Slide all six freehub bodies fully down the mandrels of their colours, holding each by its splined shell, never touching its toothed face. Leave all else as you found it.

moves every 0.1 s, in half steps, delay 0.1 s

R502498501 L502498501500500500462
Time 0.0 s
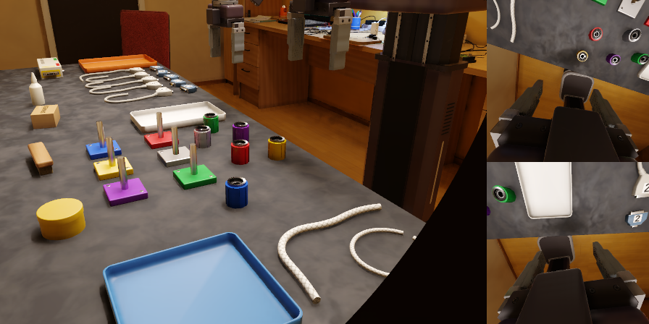C524 R484552520499600500443500582094e509431535 L529539433501600500443500582094e562424457

L497506503498500504500
L490520504494502510500
L481536505489504517500
L470546505484506524500
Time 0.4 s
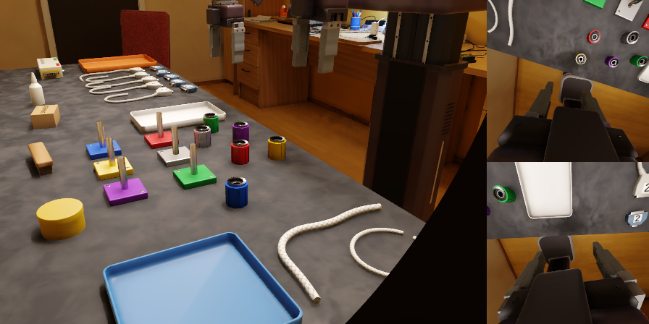C524 R484552520500600500443500582094e509431535 L527544434494600496444500583056e560427457

L465554507482508529500
L464560509481508531500
L467558508483506532500
L472554506483506530500
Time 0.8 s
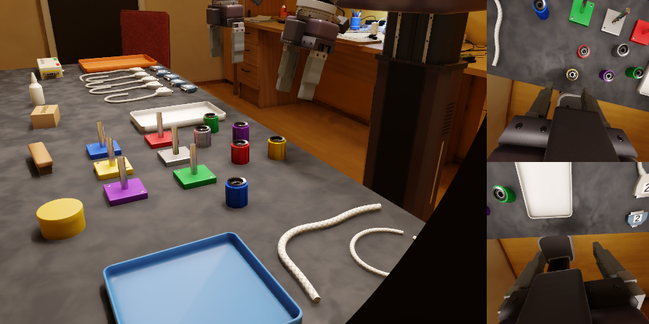C524 R484552520500600500443500582094e509431535 L519557435473595484449500586056e555436457

L477544503483504530500
L484534502483502532500
L489528500482502534500
L492524499482502534500
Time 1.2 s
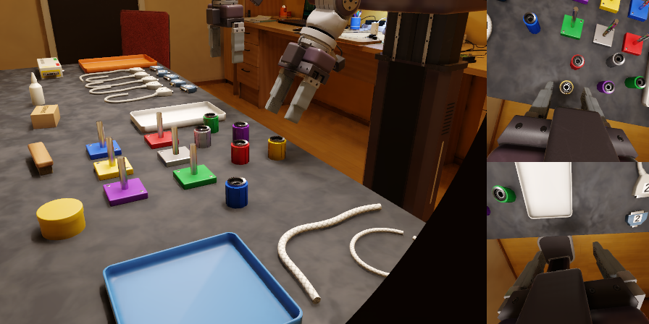C524 R484552520500600500443500582094e509431535 L514566435452584473451500587056e551448457

L494520498484500528500
L498514499489500521500
L500508500492500514500
hold
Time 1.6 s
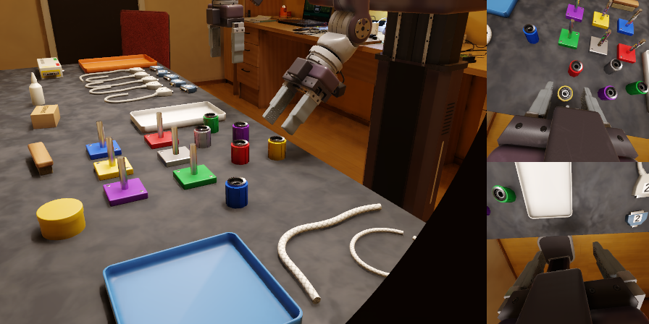C524 R484552520500600500443500582094e509431535 L513569434440572466451500587056e550458456

hold
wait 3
L504498502
L504496502
hold
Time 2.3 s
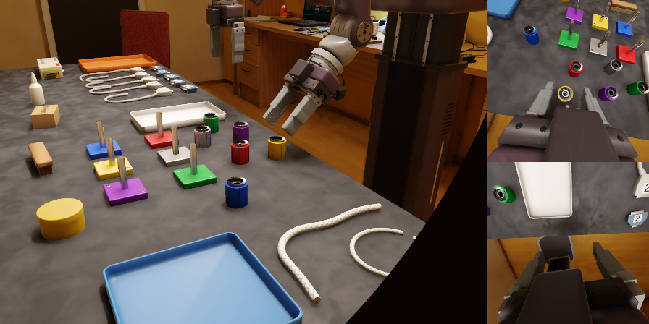C524 R484552520500600500443500582094e509431535 L513569435439572466451500587056e550458456

hold
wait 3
Re503502503 Le500500500
Re507504505 Le502500501
R502496501e508504506 Le504498502
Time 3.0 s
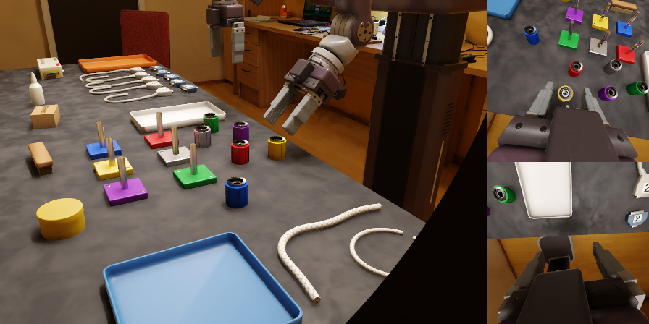C524 R484552520500600500443500582094e509431536 L513569435439572466451500587056e550458456

Re508506508 Le505500504
Re510508508 Le507500505
Re510508508 Le507500505
Re508508506 L502496501e505500504
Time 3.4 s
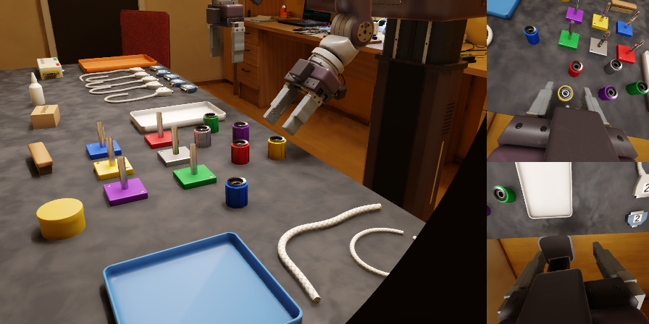C524 R484552520499600500443500582094e512433538 L513569435440572466451500587056e552458457

Re507506505 Le504500502
Re505506504 Le504502502
Re503504503 Le504502502
Re501504503 Le502502501
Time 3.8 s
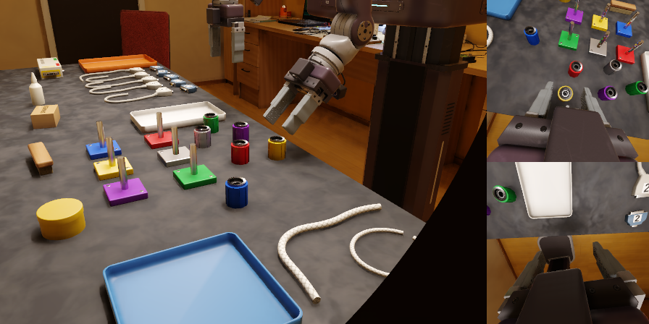C524 R484552520499600500443500582094e513434539 L513569435439572466451500587056e553458458

Re501504503 Le502502501
Re501504503 Le501502503
Re501502503 Le502502501
Re499502502 Le502502501
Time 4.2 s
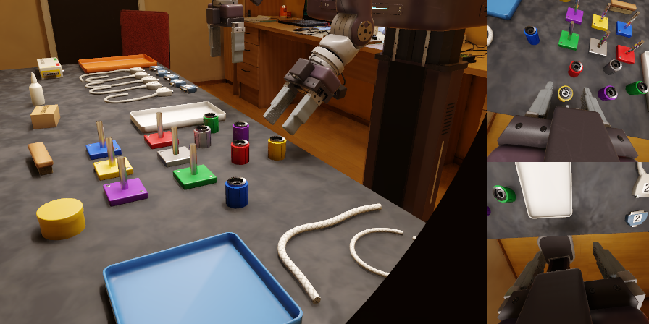C524 R484552520500600500443500582094e514434539 L513569435440572466451500587056e553458458

Re507506505
hold
R502498501
hold
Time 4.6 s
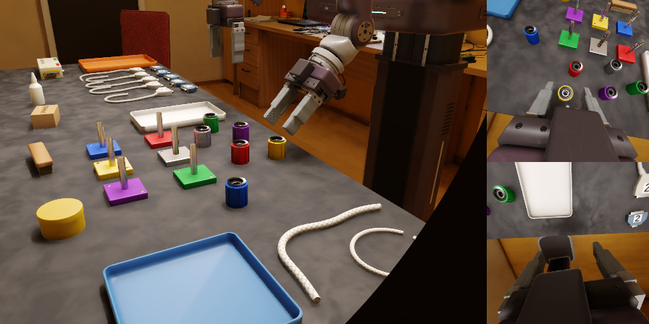C524 R484552520500600500443500582094e515435540 L514569435439572466451500587056e554458458

hold
hold
hold
hold
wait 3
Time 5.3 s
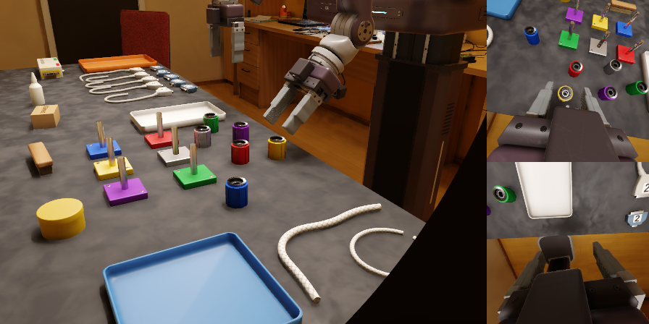C524 R484552520500600500443500582094e515435540 L513569435439572466451500587056e554458458

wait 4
R502502501 L502502501
R502514501e498516499 L502512501e500516500
R502528501e500532500 L502528501e500530500
R502540501e500542500 L500540500e500542500
R502542501e498544499 L500542500e500544500
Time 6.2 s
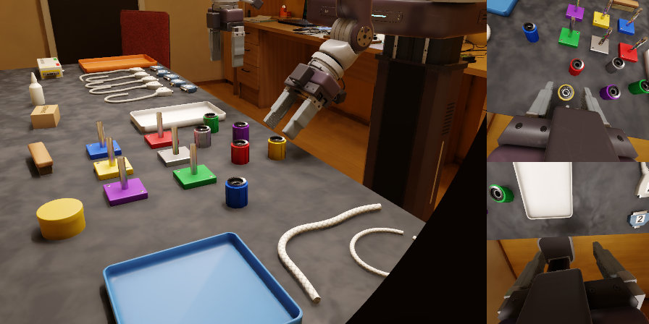C524 R484555520500600500443500582094e515438539 L514572435440572466451500587056e554462458

R502536501e502540501 L502536501e500538500
R502522501e502526501 L502522501e500524500
L502506501
hold
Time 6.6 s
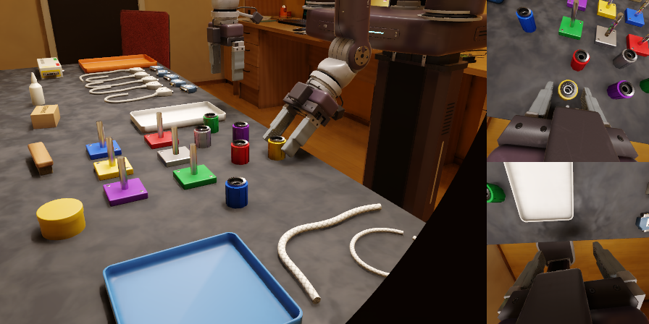C524 R484563520500600500443500582094e515446540 L513580434439572466451500587056e554469458

hold
hold
hold
L503498499500500500460
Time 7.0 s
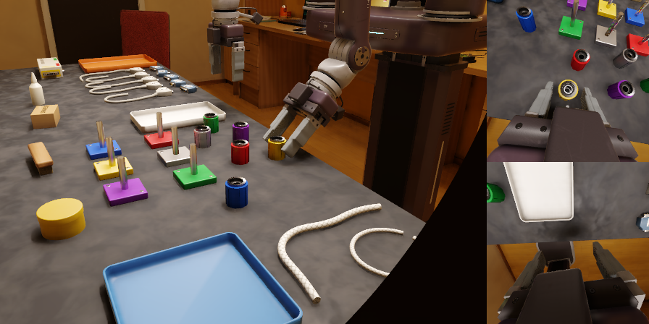C524 R484563520500600500443500582094e515446539 L513580435439572466451500587056e554469458

L503498499500500500460
L503498499500500500460
L502500501500500500490
L502500501500500500490
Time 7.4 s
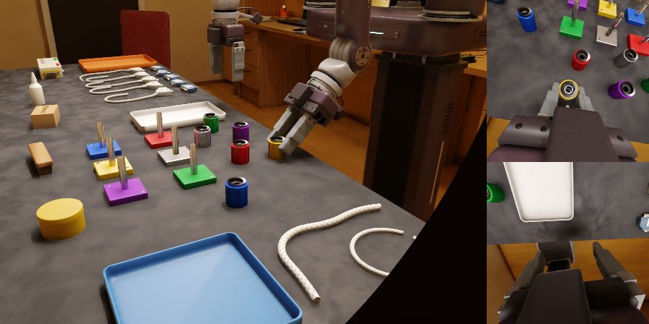C524 R484563520500600500443500582094e515446540 L514580434440572466451500587034e554469458

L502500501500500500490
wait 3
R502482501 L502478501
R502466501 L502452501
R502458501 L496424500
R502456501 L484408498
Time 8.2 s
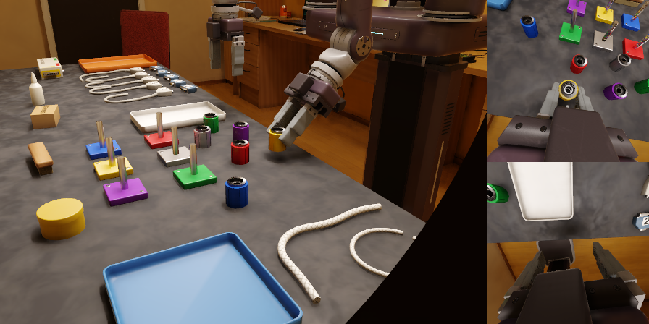C524 R484559520499600500443500582094e517444541 L514574434440572466451500587034e556465459

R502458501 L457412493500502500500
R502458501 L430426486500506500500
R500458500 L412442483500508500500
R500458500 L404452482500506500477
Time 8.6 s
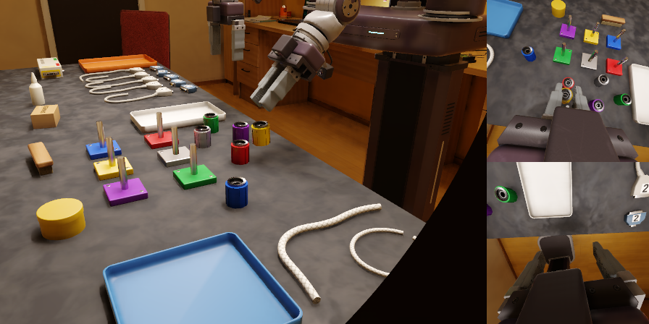C524 R484548520499600500443500582094e522437544 L500555431439572468454500589024e560450464

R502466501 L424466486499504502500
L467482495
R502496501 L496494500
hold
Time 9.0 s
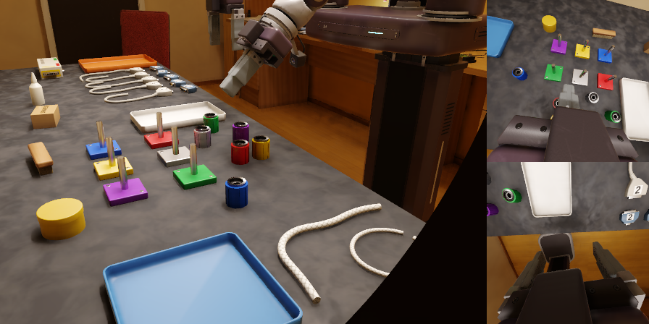C524 R484544520499600500443500582094e524435546 L490551429438572469455500590000e558450464

R502498501 L504498502500500500540
R502484501 L517498505500500500540
R502468501 L536498513500500500540
R504456502 L554498520500498500517
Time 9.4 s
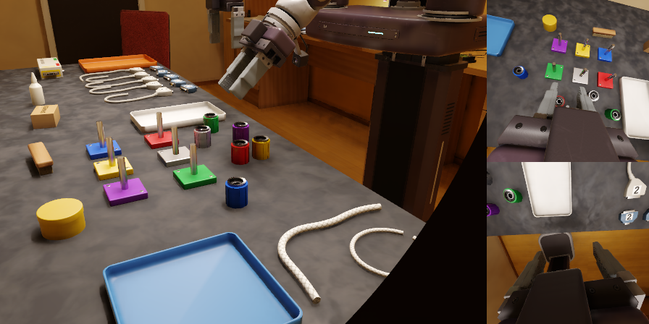C524 R484542520499600500443500582094e525435546 L492551430438572469455500590049e559449464

R504452502 L562498523
R502458501 L553500519
R500470500 L538500513
R500484500 L519500506
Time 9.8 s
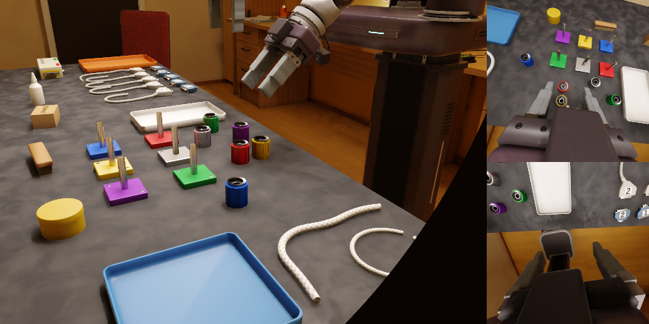C524 R485532520499600500443500582094e530430549 L504551435438572468455500589056e564445466

R502494501 L507500503
hold
hold
hold
hold
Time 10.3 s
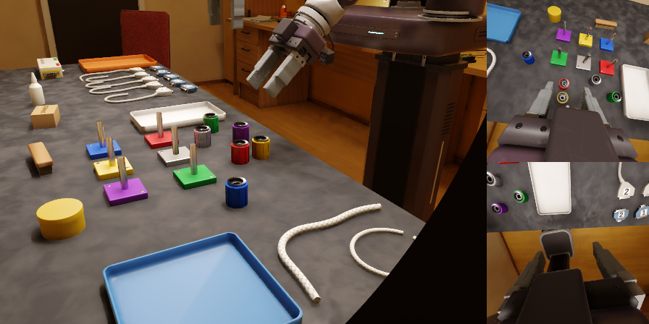C524 R485531520499600500443500582094e530430549 L505551435438572468455500589056e564445466

hold
hold
R504498502
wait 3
R502502501 L502502501
R502512501e500514500 L502512501e498514499
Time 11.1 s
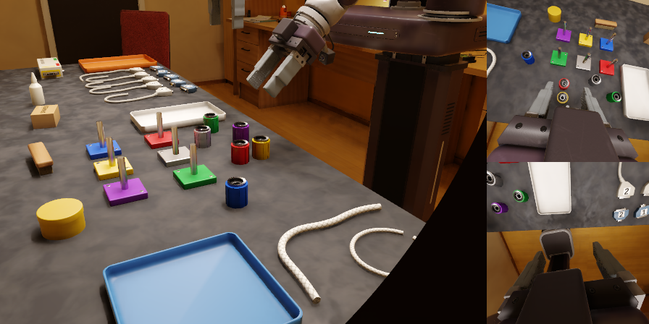C524 R485531520499600500443500582094e530430549 L505551435438572468455500589056e564445466

R502528501e500532500 L502528501e500530500
R502542501e498542499 L502542501e498544499
R500548500e495544496 L500548500e494550498
R502548501e496544498 L502548501e494548498
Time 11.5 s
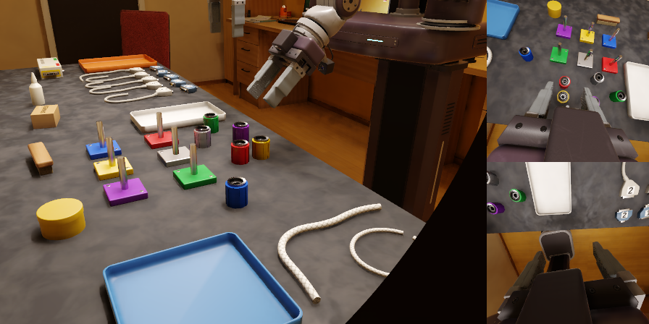C524 R485538520499600500443500582094e530436549 L505557435438572468455500589056e564451466

R502542501e500542500 L502542501e498544499
R502536501e502540501 L502536501e502540501
R502528501e506538502 L502528501e506534502
R502516501e505526504 L502516501e507520503
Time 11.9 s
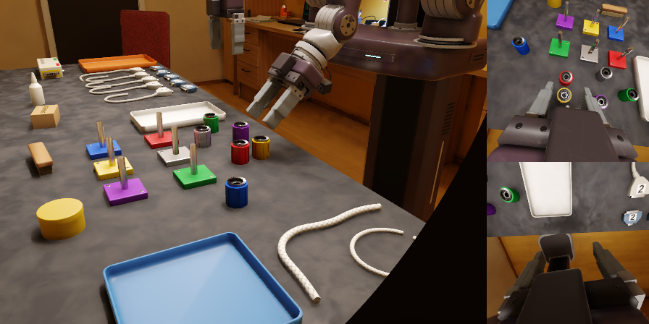C524 R485548520499600500443500582094e529445549 L505567435438572468455500589056e564461466

R502502501 L502502501
hold
hold
hold
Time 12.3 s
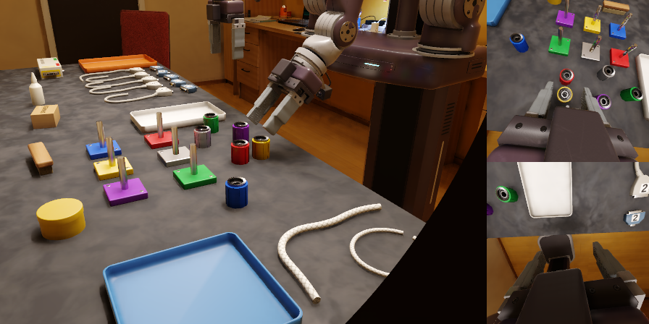C524 R485549520499600500443500582094e530449549 L505569435438572468455500589056e565463466

R502500501
R502508501e500508500 L502506501e498508499
R502522501e500524500 L502522501e498524499
R502536501e500536500 L502536501e500538500
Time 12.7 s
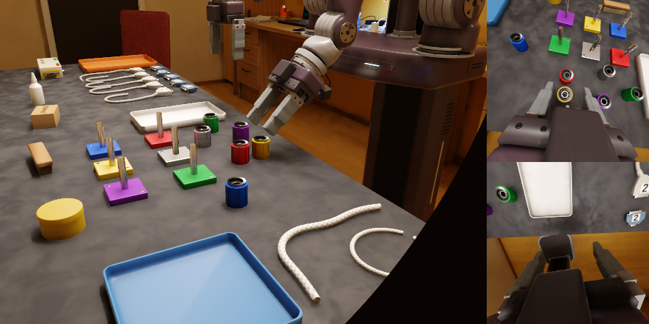C524 R485551520499600500443500582094e530451549 L505571435438572468455500589056e564466466

R502542501e498542499 L502542501e500544500
R502538501e500540500 L500538500e500540500
R502528501e502532501 L502528501e502532501
hold
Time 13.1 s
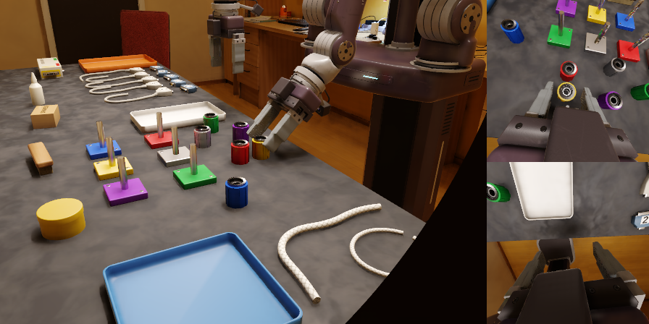C524 R485559520499600500443500582094e530458549 L505579435438572468455500589056e564473466

hold
hold
hold
hold
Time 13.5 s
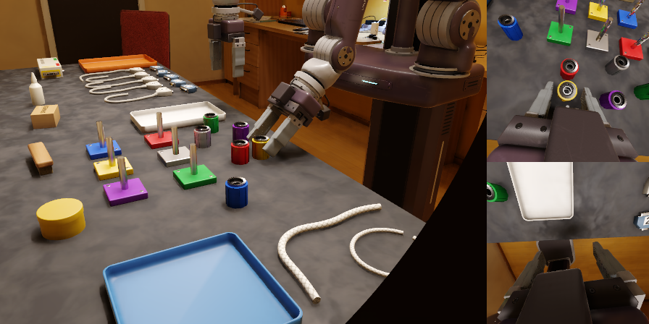C524 R485561520499600500443500582094e530459549 L505580435438572468455500589056e565474466

L503498499502498501460
L503498497501498503460
L503498497499498502460
L503498499500500500490
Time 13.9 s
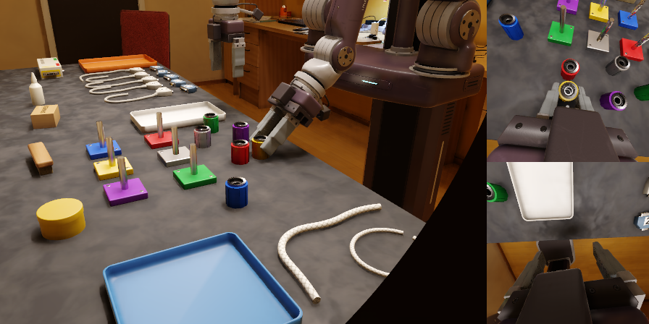C524 R485561520499600500443500582094e530459549 L505580435438572468454500589034e565474466

L502498501500500500490
L502498501500500500490
hold
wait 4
L502480501
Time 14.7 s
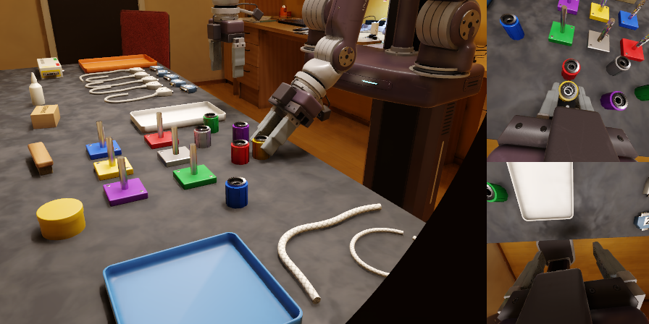C524 R485561520499600500443500582094e530460549 L505580435438572468454500589034e565474466

L502458501
L502434501
L494418500
L470422494
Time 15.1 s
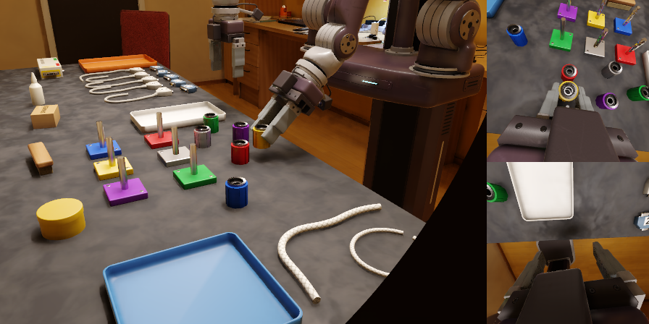C524 R485561520500600500443500582094e530460549 L505570434438572468454500589034e572466470

L444436488500502500500
L421462483500506500500
L409484480
L407494479499504502500
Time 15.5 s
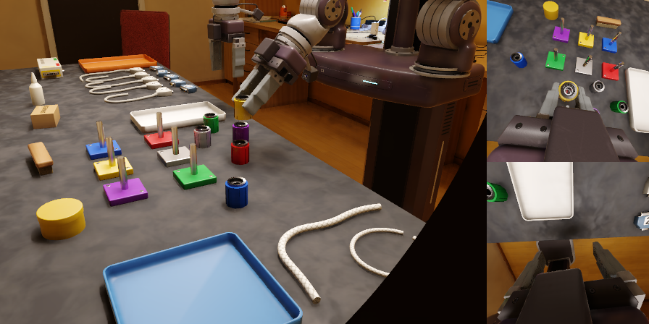C524 R485561520499600500443500582094e530460549 L491559431438572470456500590034e568466469

L404496480499506502500
L405496483
L404496480499504502500
L404496480
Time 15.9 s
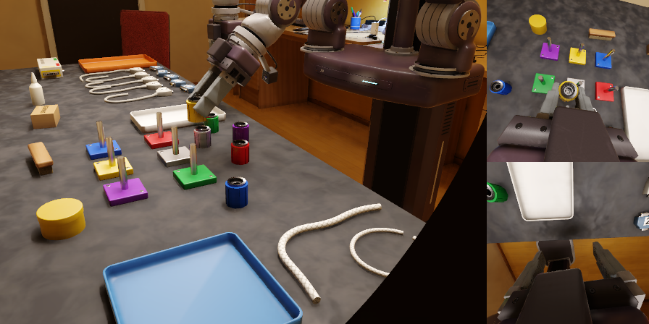C524 R485561520499600500443500582094e530459549 L473559427437573472458500591034e559473466

L404496480498504504500
L406496481
L409496480499502502500
L421498483499502502500
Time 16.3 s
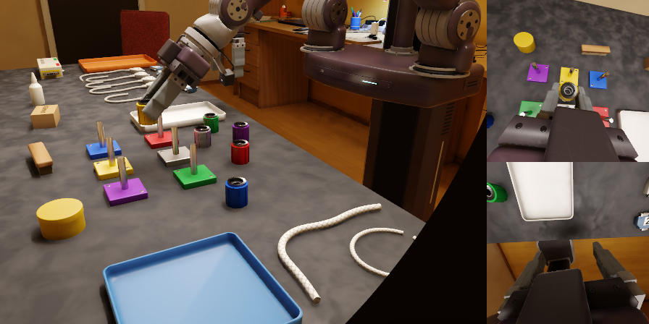C524 R485561520499600500443500582094e530459549 L449559421437573473461500592034e543492462

L436502487
L463510491498502504500
L484516496
L496510498
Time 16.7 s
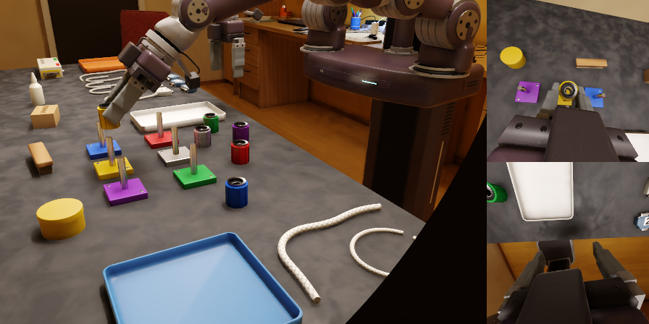C524 R485561520499600500443500582094e530459549 L437560418436572474462500593034e538507460

hold
hold
hold
hold
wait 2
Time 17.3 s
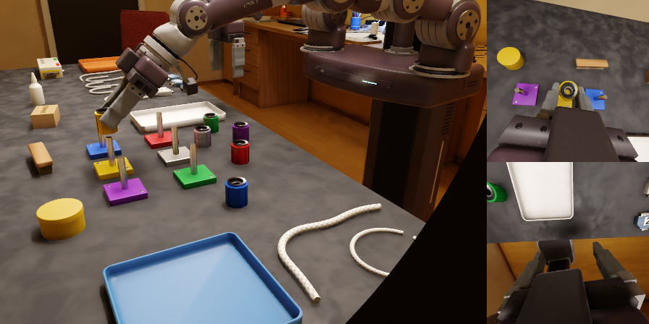C524 R485561520499600500443500582094e530459549 L437561418436572474462500593034e537507460

hold
L504504495
L506510492
L504512495
L503508499
L504508502
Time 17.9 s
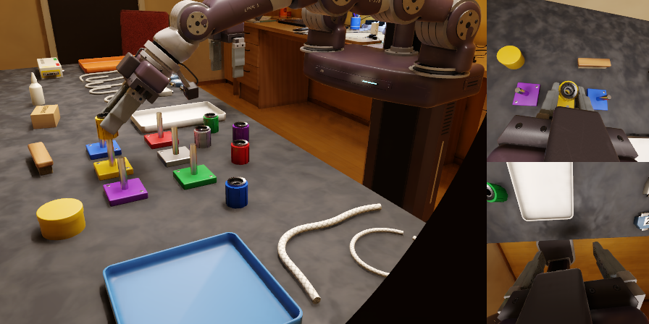C524 R485561520499600500443500582094e530459549 L437564417436572474462500593034e537509460

L504508502
L502508501
L502508501
hold
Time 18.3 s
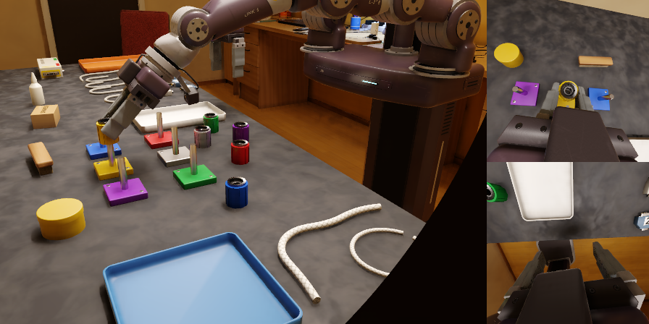C524 R485561520499600500443500582094e530459549 L437566417436572474462500593034e537510459

L503500499
hold
hold
L502514501
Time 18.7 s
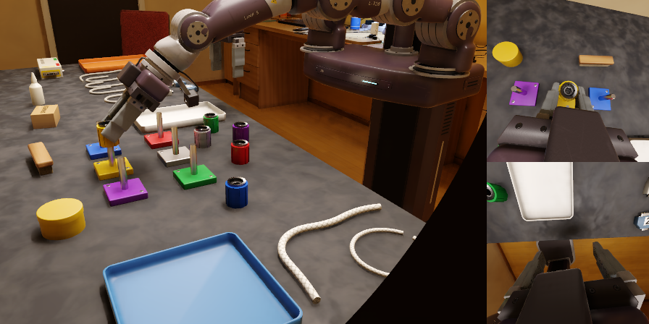C524 R485561520499600500443500582094e530459549 L437567417436572474462500593034e537510459

L502530501
L502538501
L502538501
L502532501
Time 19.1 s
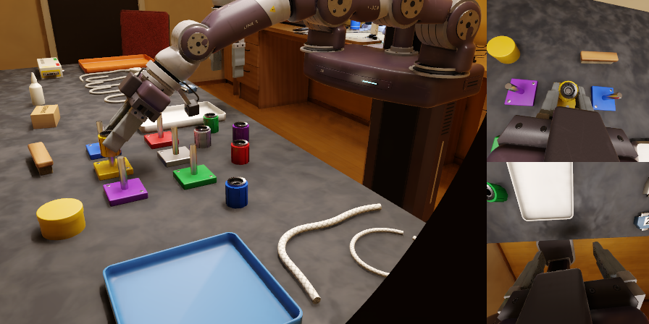C524 R485561520499600500443500582094e530459549 L437573417436572474462500593034e537514459

L503520499
L503506499
hold
hold
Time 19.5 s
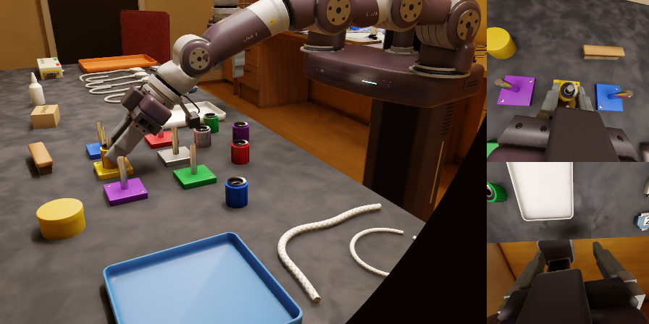C524 R485561520499600500443500582094e530459549 L437578417436572474462500593034e536517459

L502502501500500500522
hold
hold
hold
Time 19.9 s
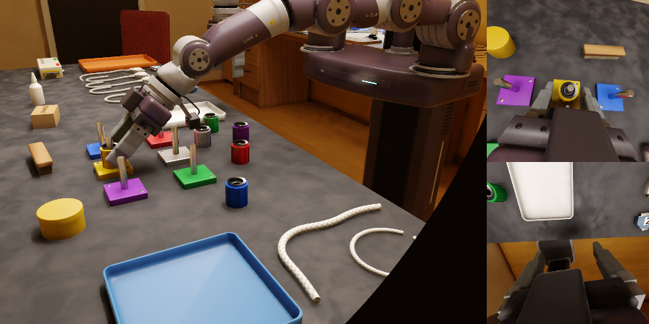C524 R485561520500600500443500582094e530459549 L437578417436572474462500593056e536518459

hold
hold
hold
L503476499
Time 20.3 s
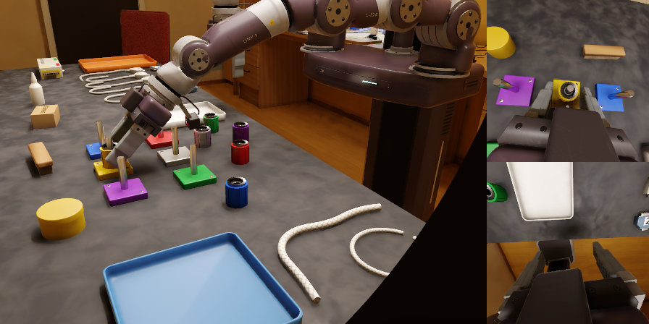C524 R485561520499600500443500582094e530459549 L437578417436572474462500593056e536517459

L506450502
L516426509
L531418519
L557440534
